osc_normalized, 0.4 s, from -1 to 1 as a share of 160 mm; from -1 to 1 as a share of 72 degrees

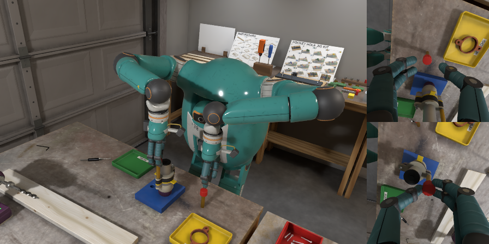R 491 26 187, 0 0 -100, 93 37 0, 15, tips 0 -17 144, 12 16 146, -12 15 146. L 410 171 129, 0 0 -100, 98 21 0, 41, tips 0 30 145, 12 -29 147, -12 -29 147. Base. Camera 1101 511 721, -75 -48 -45, -56 83 4

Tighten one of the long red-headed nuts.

[0.000, 0.014, -0.001, 0.000, -0.003, -0.711, 1.00, 0.000, 0.000, 0.000, 0.000, 0.000, 0.000, 0.000, 0.000, 0.000, 0.000, 0.000, 0.000, 0.000, 0.000, 0.000, 0.34, 0.000, 0.000, 0.000, 0.000, 0.000, 0.000, 0.000, 0.000, 0.000, 0.000, 0.000, 0.000]
